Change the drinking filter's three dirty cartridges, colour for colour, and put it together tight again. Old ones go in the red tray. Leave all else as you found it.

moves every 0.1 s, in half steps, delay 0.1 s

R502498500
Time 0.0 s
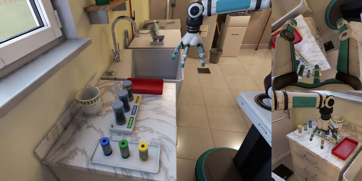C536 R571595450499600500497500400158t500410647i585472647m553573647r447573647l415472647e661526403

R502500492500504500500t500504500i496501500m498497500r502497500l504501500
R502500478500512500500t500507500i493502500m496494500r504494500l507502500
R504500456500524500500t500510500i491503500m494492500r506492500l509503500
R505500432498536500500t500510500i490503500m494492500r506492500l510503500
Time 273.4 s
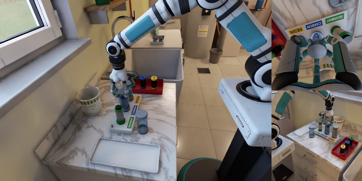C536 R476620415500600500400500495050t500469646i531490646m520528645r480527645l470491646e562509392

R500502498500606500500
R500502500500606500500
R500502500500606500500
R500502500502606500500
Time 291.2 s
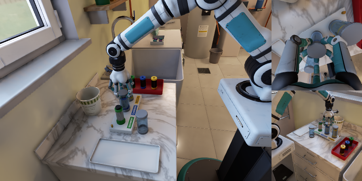C536 R475622415500600500600500492052t500467647i532489646m520527647r479527646l468489646e562510392

R504498500500496500500m501500500l500501500
R502498500500494500500t500500499i500500499r500500499l500500499
R502498500500482500500t500498499i502499499m501503499r499503499l497500499
R504498500500462500500t500494500i505498500m503505500r497506500l494499500
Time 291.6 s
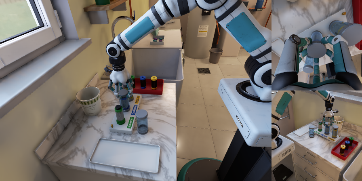C536 R475622415500600500600500497056t500465646i534489647m522529647r478529646l466489646e562510392

R502498500500434500500t500493500i506498500m503505500
R502498502500410500500t500496500i504499500m502503500r498503500
R502500502500400500500t500499500m500501500r500500501l499499500
R502498502498400500500
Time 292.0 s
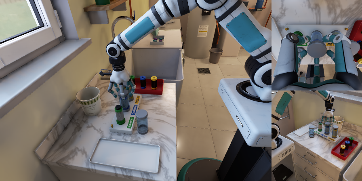C536 R475622415500600500587500550067t500458646i539487646m525533647r476534646l461488646e562510392

R502498500498400500500
R502498500500398502500
R502498500500398502500
R504498502500398500500
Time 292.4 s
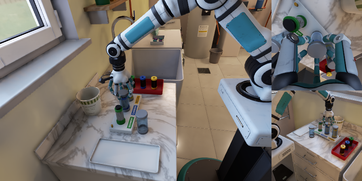C536 R475622415500600500527500596066t500459646i539487646m524533647r476533647l461487646e562510392

R504498502500398500500
R502498502500398500500
R502498500500400500500
R502498500500400500500
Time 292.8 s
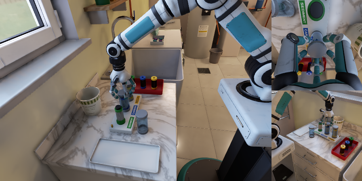C536 R475622415500600500451500587066t500459646i539487646m524533647r476533647l461487646e562510392

R502498500500398500500
R502498502500398500500
R502498502500398500500
R502498500500400500500
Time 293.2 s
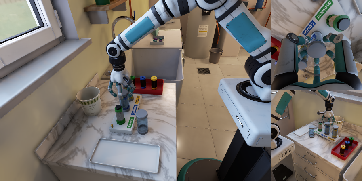C536 R475622415500600500404500528066t500459646i539487646m524533647r476533647l461487646e562510392

R504498500500400500500
R504498500500398500500
R502498502500398500500
R502498502500398500500
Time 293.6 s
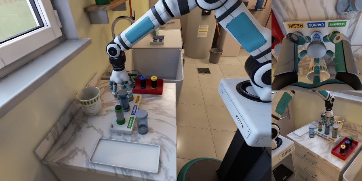C536 R476621415500600500412500453066t500459646i539487646m524533647r476533647l461487646e562510392

R502498500500398502500
R502498500500400502500
R502498500500400500500
R502498502500398500500
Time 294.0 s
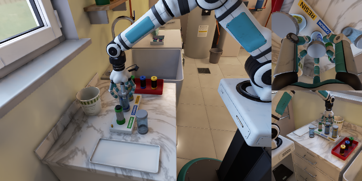C536 R475621415500600500470500405066t500459646i539487646m524533647r476533647l461487646e562510392

R502498502500398500500
R504498502500400500500
R504498500500398500500
R502498500500406500500
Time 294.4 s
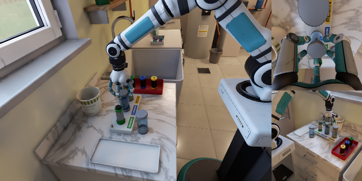C536 R476621415500600500545500411066t500459646i539487646m524533647r476533647l461487646e562510392

R502498500500442502500
R502498500500480502500
hold
hold
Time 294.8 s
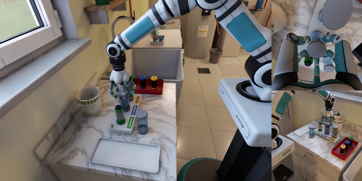C536 R475621415500600500574500433066t500459646i539487646m524533647r476533647l461487646e562510392

R502498502500502500500t500501500i499501500m499498500r501498500l501501500
R502498502500504500500t500504500i496502500m497496500r503495500l504502500
R504500502500506500500t500504500m497496500
R504500500500512500500t500504500i496501500m497496500r503495500l504501500
R502498500500530500500t500504500i496501500m497496500r504495499l504501500
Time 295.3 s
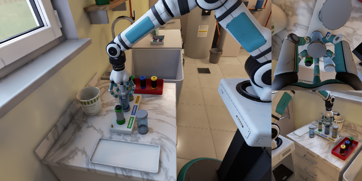C536 R475622415500600500572500431059t500462646i537488646m522530647r478530647l464489646e562510392

R502498500500552500500t500504500i496501500m497496500r501499499l504501500
R502498502500576500500t500499500i496501500m500499500l504501500
R502498502500592500500t500506498i492503497m494492496r506491496l508502497
R502498502500598500500t500519492i475508488m483477487r517476487l525508488
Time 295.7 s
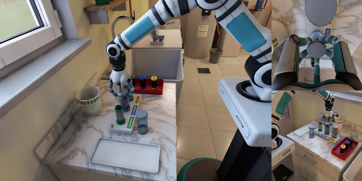C536 R475622415500600500541500409055t500464647i534489647m521528647r480529647l466489647e562510392

R502498502500598500500t500530484i461513475m475466474r525465474l539512475
R502498502500598500500t500532482i458514471m474464470r526463470l542513471
R504496502500600500500
R504496502500600500500
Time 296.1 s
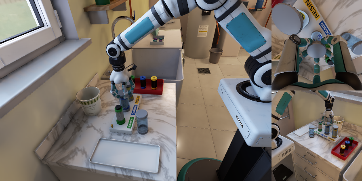C536 R475622415500600500468500405050t500467646i532489646m520526646r481527646l469490646e562510392

R504496500500598500500i460514472
R504496500500598500500
R504496500500600500500
R504496500500600500500
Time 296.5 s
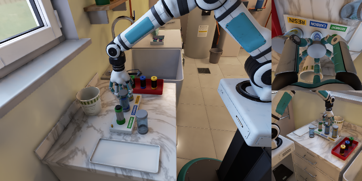C536 R475622415500600500412500453050t500467645i532489646m519526646r481527646l469491646e562510392

R504496500500598500500
R504496500500598500500
R504496500500598500500
R504496500500598500500
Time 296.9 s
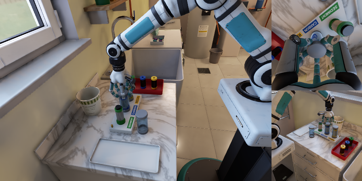C536 R475622415500600500404500527050t500467645i532489646m520526646r482527646l469491646e562510392

R504496500500600500500
R504496500500600500500i460515472l540511472
R502496500500598500500
R502496500500598500500
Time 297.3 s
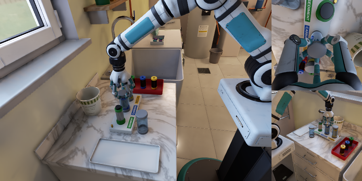C536 R475622415500600500448500586050t500467645i532489646m520526646r482527646l469491646e562510392

R502496500500594500500
R502496500500572500500
R502496500500548500500
R502496500500536500500
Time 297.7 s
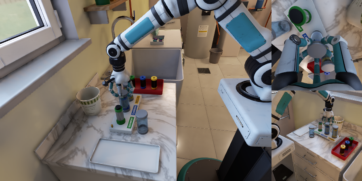C536 R475622415500600500512500599050t500467645i532489646m519526646r481527646l469490646e562510392

R502496500500534500500
R502496500500534500500
R502496500500534500500
R502496500500534500500
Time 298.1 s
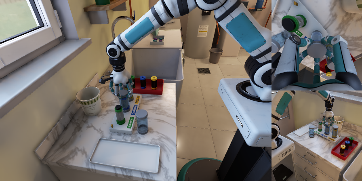C536 R475622415500600500539500592050t500467645i532489646m520526646r482527646l469491646e562510392

R502496500500534500500
R502496500500534500500
R502496500500534502500i460517472r525463470
R502496500498534502500
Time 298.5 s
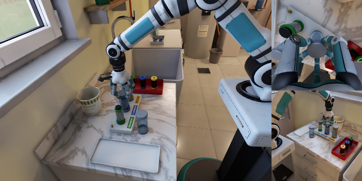C536 R475622415500600500561500580050t500467645i532488646m520526646r482527646l469491645e562510392

R502496500498536500500
R502496500500536500500l540509473
R502496502500534500500i461519472m471466471r521461470l540507474
R500496502500528500500i460521472m468468471l540503475
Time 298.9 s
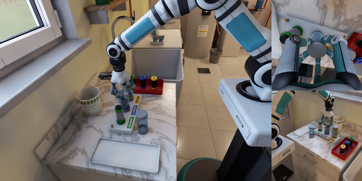C536 R476622414500600500578500562050t500467645i532486646m524524646r487529646l470494645e562510392

R500496502498520500500i460523471m466470470r516459471l540500475
R500494502498516500500i461525471m464471470r514458471l541497475
R502498502500500500500i462526470m463472470r513457470l541496474
Ri463528470r512456470l542494474
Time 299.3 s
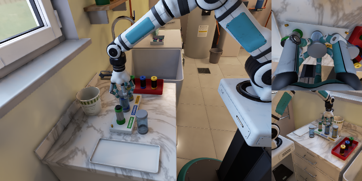C536 R476622415500600500586500552050t500467645i530484646m526522646r489530645l469497645e562510392

hold
Ri463528471m463473471l543494474
hold
Rt501529484m464473471
Rt500515494i479515489m482484489r509476489l524498490
R502500500t500499500i499500500m500499500r501500500l500501500
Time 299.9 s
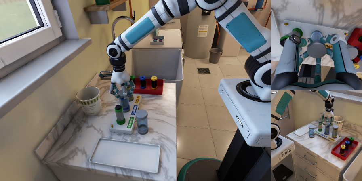C536 R476622415500600500583500556050t500467645i531485645m524523646r487529645l468495645e562510392

Ri501500500m500501500r500501500l499500500
R502502500r499500500
Rt500500499i500501500m499501500
R504500500t500499500i501501500m499501500r499499500l500498500
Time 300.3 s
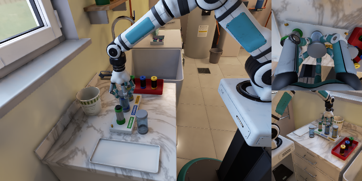C536 R476622415500600500584500554054t500465646i532483646m527524646r487532646l466496646e562510392

R504498500t500495500i505500500m502505500r495503500l496496500
R502494500t500489501i511501500m503512500r489508500l490492500
R502484500t500488501i513501500m503514500r486509500l488491501
R504470500t500493500i509501500m501510500r490505500l492493500
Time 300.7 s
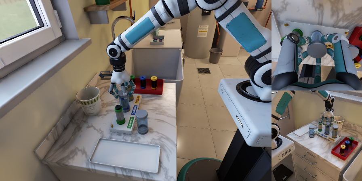C536 R476622415500600500585500553063t500459646i537484646m528529646r482534646l463493646e562510392

R508456496500490500500t500497500l496496500
R512446486500474500500l499498500
R522450474500452500500
R532462462500430500500
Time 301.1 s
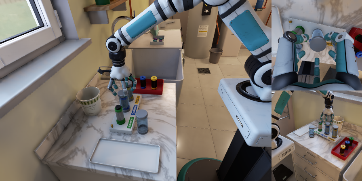C536 R477614413500600500579500561080t500452646i546485646m529538646r473539646l455486646e566506390

R538480454500414500500
R540500448500406500500
R540516446500402498500
R542522446500400498500
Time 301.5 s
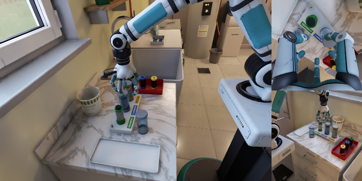C536 R484609403499600500529500596080t500452646i546485646m529538646r473539646l455485646e574500385

R542522446498400500500
R542522446498400500500
R540522450500404500500
R538520452500410500500
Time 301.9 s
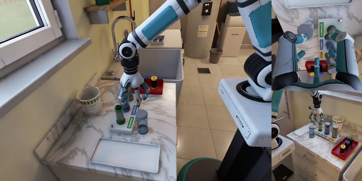C536 R492615390500600500455500589080t500452646i546485646m529538646r473539646l455485646e578497381

R532516460498426500500
R524510474498448500500
R514504488500470500500
hold
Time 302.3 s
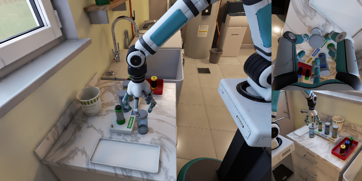C536 R499619381500600500414500551080t500452646i546485646m529538646r473539646l455485646e581495378

R502500500
hold
R502498502r499500500
R502504504t500503500i497501500m498497500r501497500l503501500
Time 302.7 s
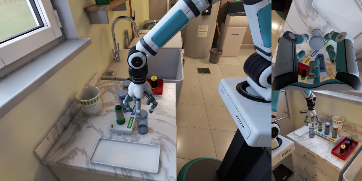C536 R499619380500600500412500547080t500452646i546485646m529538646r473539646l455485646e581495378

R500516504t500504500i496502500m497497500r502496500l504501500
R500530502500500498500t500504500m497497500
R502540502t500504500i496501500m497497500r503496500l504501500
R502538502t500504500i496501500m497496500r502497500l504501500
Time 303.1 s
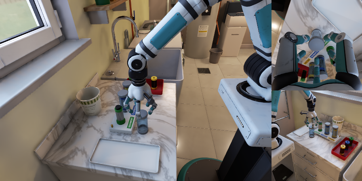C536 R499623381500600500412500547073t500456646i543486646m526536646r474536646l458486646e579497378

R504528502t500504500r502497500l504501500
R504514502t500504500i496501500m497496500r502497500l504501500
Rt500504500i496501500m497496500r502497500l504501500
R502500502t500504500r502497500l504501500
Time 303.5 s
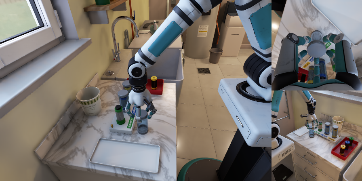C536 R499629381501600500412501547064t500460646i539487646m523532646r476533646l462487646e575499378

Rt500504500i496501500m497496500r502497500l504502500
Rt500504500i497501500r502497500l504502500
Rt500501500i497501500m497496500r502497500
Rt500499500i497501500m500501500r502497500l499500500
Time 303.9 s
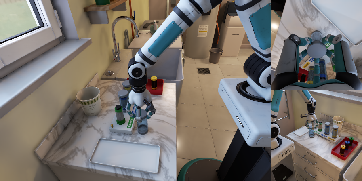C536 R499630381501600500412501547055t500465646i534489646m521529647r479529646l466489646e575499378

Ri496502500r500501500
Rt500508498i492503497m494491496r506493497l510503497
Rt500521491i475509487m483476486r516478487l528509487
Rt500531484i462513475m475465474r525466475l541513475
Rt500532482i460513472m474464471r525464472l542513471
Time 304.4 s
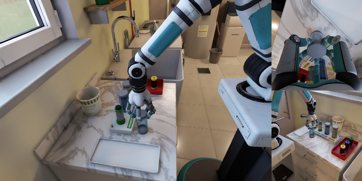C536 R499630381501600500412500547051t500466646i531490645m519527646r480527646l467490646e575499378

Rr525465472
R502490502498494500500i461513473
R502480502498484500500
R500464502500462502500
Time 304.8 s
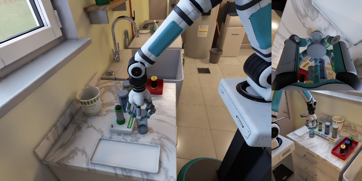C536 R499629381501600499410501544050t500467646i531489645m519526645r481527645l468490646e575499378

R498448504500432502500
R494438506500412500500
R486434508500402500500
R480436510500398500500
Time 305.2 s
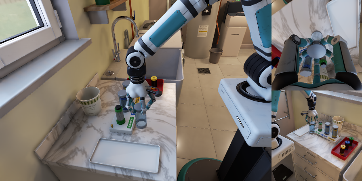C536 R498617381500600500400500491050t500467646i531489645m519526645r481527645l468490646e580496378

R476440512500400500500
R474442512500402500500
R474442512500402500500
R474440512500400500500
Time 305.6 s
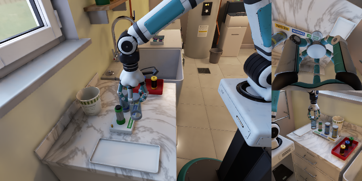C536 R491603384500600500442500419050t500467646i531489645m519526645r481527645l468490646e582495379

R472440512500400500500i461514474m474466472r524465473l542511472
R472440512498398500500
R472442514498398500500
R470444514500400502500
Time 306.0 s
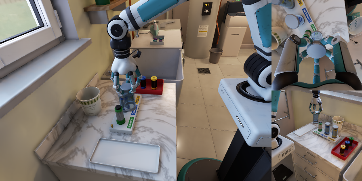C536 R485591386501600499506499400050t500467646i531490645m519526645r480527645l468490646e581495379

R462458516500404502500
R454476520500406500500
R452502520500406500500
R458524516500410502500
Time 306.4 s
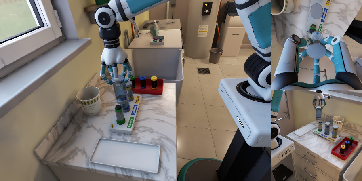C536 R476584390501600500571499430050t500467646i531490645m519526645r480527645l468490646e576498380

R476528510500428502500
R492524506500450502500
R502512504500474502500
R504502502
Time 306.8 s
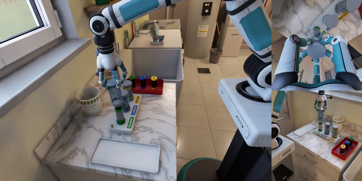C536 R470590391500600500596500471050t500467646i531490645m519526645r480527645l468490646e569503382

R502498502
hold
R502500502
R502512502
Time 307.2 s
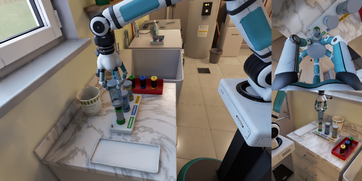C536 R470590391500600500596500472050t500467646i531490645m519526645r480527645l468490646e569503382

R502530502
R504552502
R504570502
R502578502
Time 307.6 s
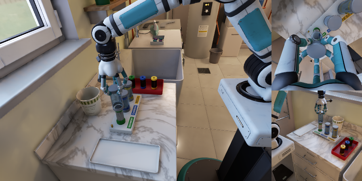C536 R470600391500600500596500472050t500467646i531490645m519526645r480527645l468490646e567504382

R502580502
R504566500i462513475l543512471
R504550500
R502532502
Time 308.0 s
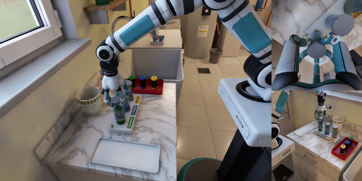C536 R470616391500600500596500472050t500467646i531490645m519526645r480527645l468490646e562508382

R504524502
R504510502498508500500
R502502502500520500500
R502502502500540500500
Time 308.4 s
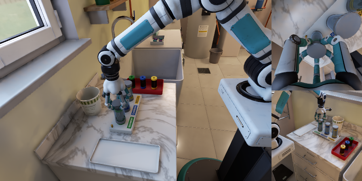C536 R471620391500600500594500465050t500467645i531490645m519526645r481527645l468490646e560510383

R502502502500562500500
R502502502500584498500
R502502500500598498500
R502502500500604500500
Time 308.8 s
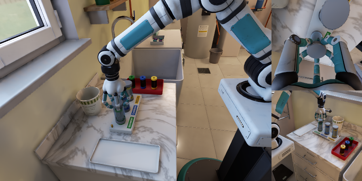C536 R471620391500600499566499425050t500467645i531490645m519526646r481527645l468490646e560510383

R502502500502606500500
R502502500500606498500
R502502502500604498500
R502502502500604498500
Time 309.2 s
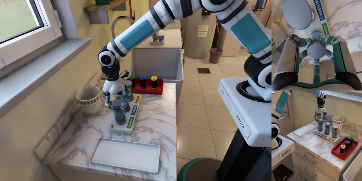C536 R471620391500600500493500400050t500467645i531490645m519526646r481527645l468490646e561510382

R502502502500606500500
R502502502500606500500
R502502502500606498500
R502502502498606498500
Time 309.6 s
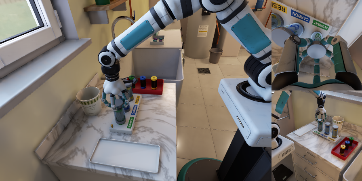C536 R471620391500600500418500443050t500467645i531490645m519526645r481527645l468490646e560510382

R502502502498604500500l543510471
R502502502500604500500
R502502502500606500500
R502502502498606500500
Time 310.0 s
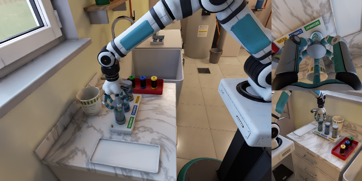C536 R471620391500600500400500509050t500467645i531490645m519526645r481527645l468490646e560510382

R502500502498604500500
R504500502500604500500
R504502502500606500500
R504500502498606500500
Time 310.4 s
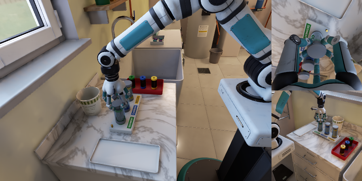C536 R470620391500600500437500577050t500467645i531490645m519526645r481527645l468490646e560510382

R504500502498604500500
R504500502500604500500
R504500502500604500500
R504500500500604500500
